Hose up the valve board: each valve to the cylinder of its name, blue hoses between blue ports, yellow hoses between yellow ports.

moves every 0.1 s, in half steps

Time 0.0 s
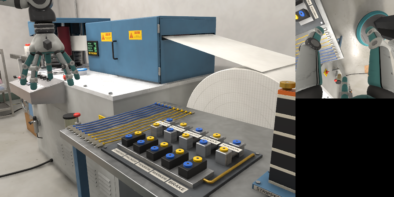C516 R420538454500600500415500552158t500410647i585472647m553573647r447573647l415472647e322469427

R499498498
Ri502499499l498499499
Ri510497495l490497495
Ri519494489l481494489
Ri518494489l482494489
Ri516495489l484495489
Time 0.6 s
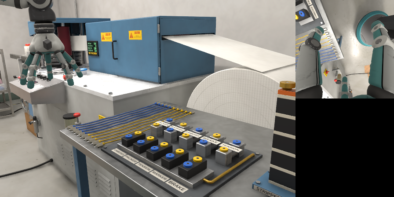C516 R420538454500600500415500552158t500410647i600467639m553573647r447573647l400467639e322469427

Ri513496490l487496490
hold
hold
R496500500500504500500
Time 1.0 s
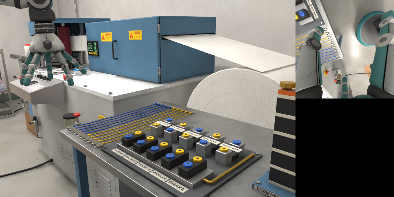C516 R420538454500600500415500552158t500410647i613463629m553573647r447573647l387463629e322469427

R476502499499520498500t500504500m498497500r502497500
R454502500500538496500t500507500m496494500r504494500
R444502500500556494500t500510500m494492500r506492500
R444504500498566494500t500511500m494491500r506491500
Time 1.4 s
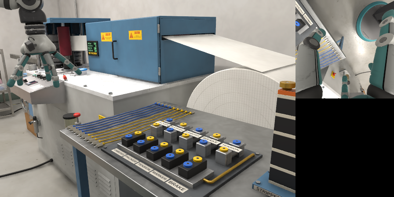C516 R412539454503600499433503574150t500417647i613463629m549567647r451567647l387463629e313468425

R448504500498568494500t500509500m494491500r506491500
R452504498498570494500t500507500m494491500r506491500
R454504500496570495500t500505500m493491500r507491500
R457504501494570496500t500505500m493491500r507491500
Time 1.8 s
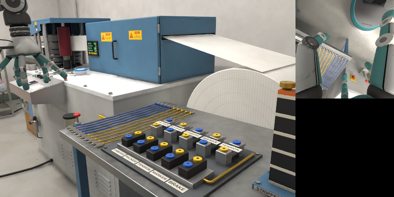C516 R401540454506600494480507598126t500427647i613463629m541556647r459556647l387463629e303467422

R457504501494570496500t500506500m493491500r507491500
R456504499495570498500t500507500m493491500r507491500
R454504500495570498500t500508500m493491500r507491500
R457506501495564498500t500508500m493491500r507491500
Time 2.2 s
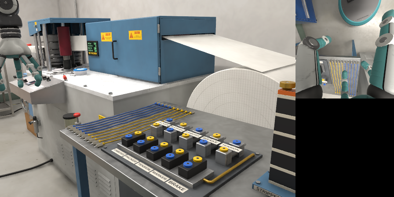C516 R391541454504599487534511594103t500435647i613463629m533546647r467546647l387463629e297468419

R474506500497540499500t500509500m493490500r507490500
Rt500509500m493490497r507490497
Rt500508500m493490493r507490493
Rt500509499m493490489r507490489
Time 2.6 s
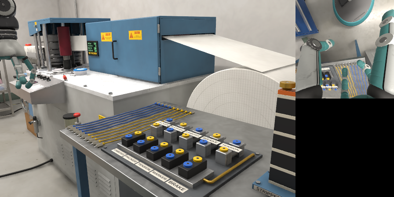C516 R388542454502599485550512586077t500446647i613463629m525534644r475534644l387463629e296468418

Rt500510499m494491488r506491488
Rt500511496m494492492r506492492
Rt500512493m498497496r502497496
Rt500511491m498497499r502497499
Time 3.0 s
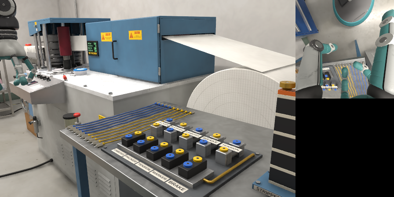C516 R388542454502599485549512586052t500459643i613463629m518525633r482525633l387463629e296468418

Rt500510489
Rt500507494m499499500r501499500
Rt500509497i497501502m495493496r505493496l503501502
Rt500498501i499500500m499500500r501500500l501500500
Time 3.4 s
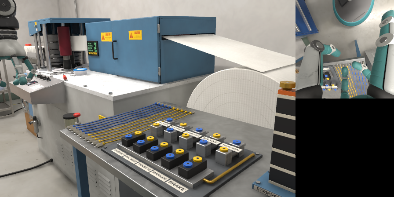C516 R388542454502599485549512586038t500471634i611464630m515521632r485521632l389464630e296468418

Rt500500498i501500500l499500500e501490502
Rt500499498m500501500r500501500e503482501
R501502497t500510493i499500502m495493495r505493495l501500502e503476501
Rt500501499i500499500m501501500r499501500l500499500e503474503
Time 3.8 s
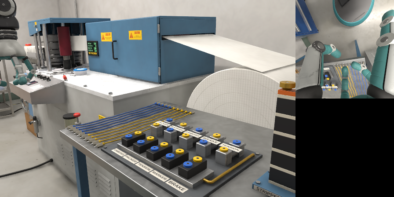C516 R388542454502599485549512586033t500474630i612464630m513519630r487519630l388464630e297465418

Rt500502499i499500501m500499500r500499500l501500501e505470502
R500500500t500497503i501500499m504504503r496504503l499500499e505466502
Re506462504
Re508460503
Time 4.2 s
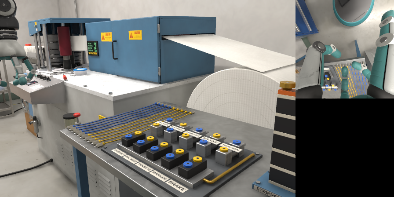C516 R388542454502599485549512586039t500472632i613463629m516522632r484522632l387463629e298457419

Re510460504
Re510460504
Rr500501500e511460506
Re511460506
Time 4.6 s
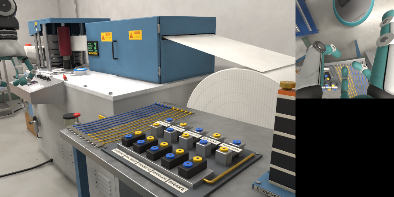C516 R388542454502599485549512586040t500472633i613463629m517522632r483523632l387463629e300448420

Re513460505
Re514460507
Re514460507
Re516460506
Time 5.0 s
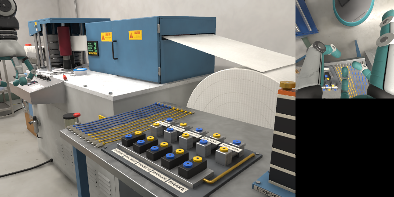C516 R388542454502599485549512586040t500472633i613463629m517522632r483523632l387463629e303439421

Re516462508
Re514468507
R500498500e510476504
R500496500e508482503
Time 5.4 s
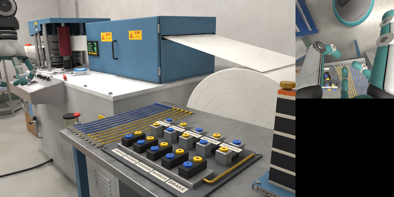C516 R388542454502599485549512586040t500472633i613463629m517522632r483523632l387463629e307432423

Re505488502
hold
hold
hold
hold
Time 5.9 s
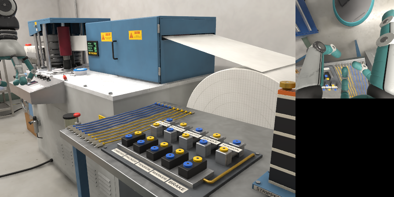C516 R388542454502599485549512586040t500472633i613463629m517522632r483523632l387463629e307430423

B502497500
B506490500
B512480500
B517470500
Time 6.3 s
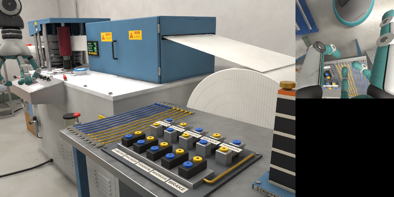C516 R394542454502599485549512586040t500472633i613463629m517522632r483523632l387463629e312430423

B522462500
B527455500
B531450501
B536446502
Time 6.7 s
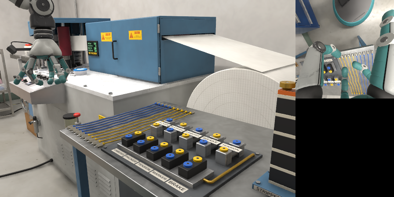C516 R420542456502599484549513586040t500472633i613463629m517522632r483523632l387463629e333430422

B535445501
B531445500
B529448499
B526452499
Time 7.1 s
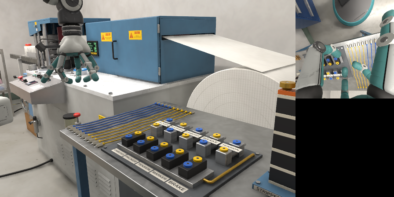C516 R446541451502599486549511586040t500472633i613463629m517522632r483523632l387463629e361430421

B525458500
B522464500
B516472500
B510481500
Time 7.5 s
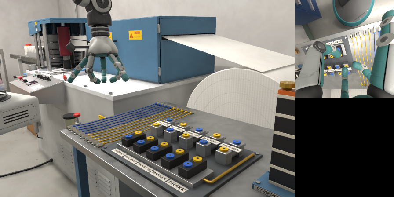C516 R465542453502599485549512586040t500472633i613463629m517522632r483523632l387463629e382430422

B505491500
R496498500
hold
hold
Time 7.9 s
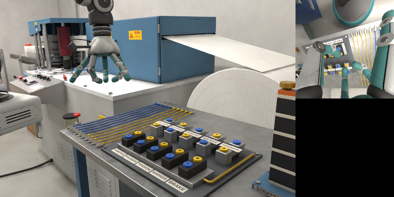C516 R465542453502599485549512586040t500472633i613463629m517522632r483523632l387463629e385430422

hold
hold
hold
hold
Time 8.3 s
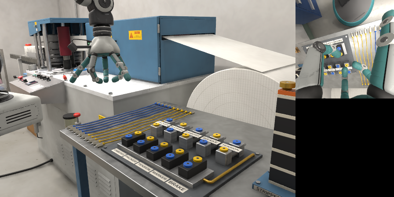C516 R465542453502599485549512586040t500472633i613463629m517522632r483523632l387463629e385430422

R493526499500504500500
R488556498500510500500
R483582501498516501500
R478602500496524502500
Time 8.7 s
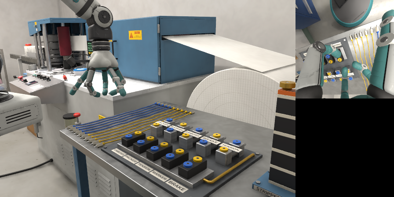C516 R462556453500599484557513581040t500472633i613463629m517522632r483523632l387463629e390431425

R477614501496528502500
R477614501498530501500
R478600498498526501500
R480582498500518500500
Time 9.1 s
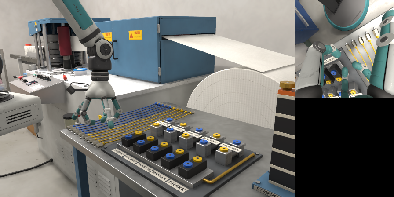C516 R457580453495598482573516567040t500472633i613463629m517522632r483523632l387463629e407435434

R485562500500512500500
R491542499500508500500
R496520500
hold
